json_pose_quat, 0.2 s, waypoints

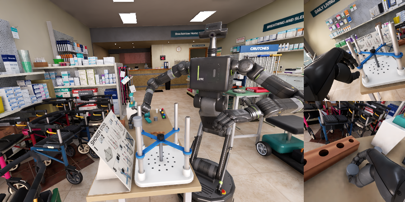R 391 -528 28, 40 -11 -91, -26 -97 0, 29, tips 15 24 124, 23 69 125, 7 68 125, -9 40 62, -21 39 57. L 459 201 248, 27 -54 -80, -71 45 -54, 13, tips 15 -33 124, 21 -60 125, 4 -60 125, -12 -61 121, -28 -63 110. Base. Camera 1100 361 552, -72 -64 -26, -66 75 -4
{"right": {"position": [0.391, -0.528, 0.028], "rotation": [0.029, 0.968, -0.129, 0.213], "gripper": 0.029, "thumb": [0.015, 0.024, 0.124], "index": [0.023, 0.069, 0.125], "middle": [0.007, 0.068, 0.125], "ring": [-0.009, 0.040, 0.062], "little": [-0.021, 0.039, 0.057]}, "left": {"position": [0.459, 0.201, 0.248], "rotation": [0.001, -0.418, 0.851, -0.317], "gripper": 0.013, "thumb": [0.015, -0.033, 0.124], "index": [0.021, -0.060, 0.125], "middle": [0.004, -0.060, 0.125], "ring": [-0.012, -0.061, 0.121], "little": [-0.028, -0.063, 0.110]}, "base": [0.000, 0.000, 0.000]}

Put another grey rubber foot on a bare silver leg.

{"right": {"position": [0.392, -0.514, 0.078], "rotation": [0.028, 0.968, -0.129, 0.216], "gripper": 0.014, "thumb": [0.017, 0.042, 0.120], "index": [0.022, 0.059, 0.123], "middle": [0.006, 0.060, 0.122], "ring": [-0.010, 0.040, 0.058], "little": [-0.021, 0.039, 0.054]}, "left": {"position": [0.460, 0.201, 0.248], "rotation": [-0.001, -0.421, 0.850, -0.318], "thumb": [0.014, -0.032, 0.125], "index": [0.021, -0.060, 0.126], "ring": [-0.012, -0.060, 0.122]}, "base": [0.000, 0.000, 0.001]}
